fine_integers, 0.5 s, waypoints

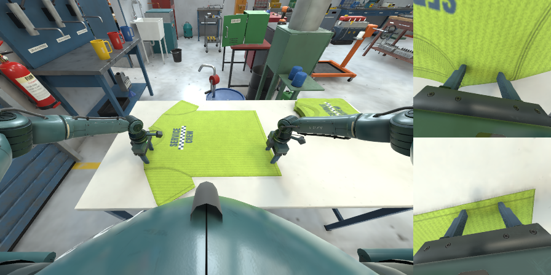R 507 -324 814, 0 0 -100, -100 0 0, 70. L 508 291 814, 0 -1 -100, -100 1 0, 70. Base. Head 0 48. Camera 105 0 1391, 67 0 -74, 0 -100 0
50720,-32429,81422,22247,-22155,29,6994,50768,29125,81408,22108,-22287,80,7001,0,0,0,-9,8392

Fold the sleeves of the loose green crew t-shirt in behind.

50620,-32428,81236,22226,-22139,-7,6294,50768,29124,81208,22108,-22287,80,6301,-5,3,0,-11,8387
